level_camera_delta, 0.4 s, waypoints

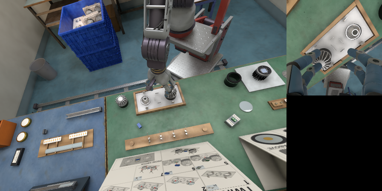R -11 557 333, 0 100 0, -87 0 50, 61, tips 18 -38 147, 18 38 146, -18 39 146, -18 -39 146. Base. Camera 655, -15 87 47, 99 17 0

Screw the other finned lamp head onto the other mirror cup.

R421500495500407500499t500500500i500499500m500500500r500500500 B500500500
